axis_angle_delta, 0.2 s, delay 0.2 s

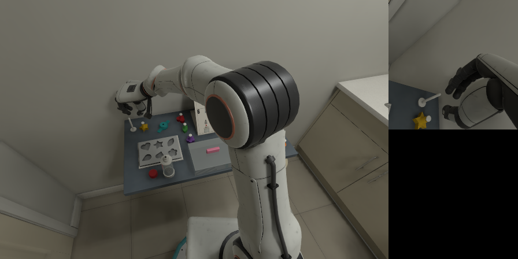R 602 457 155, 31 15 -94, 15 97 20, 24, tips 21 43 176, 34 89 178, 9 89 178, -14 57 94, -30 56 85. Base. Head 2 50. Camera 19 160 719, 65 2 -76, 3 -100 0

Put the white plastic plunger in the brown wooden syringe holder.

position: 1.1 3.7 -0.6; rotation: 0.79 -0.36 0.49 5.1; gripper: 2.5; thumb: 0.0 0.0 0.0; index: 0.0 0.0 0.0; middle: 0.0 -0.1 0.0; ring: 0.0 0.0 0.0; little: 0.0 0.0 0.0
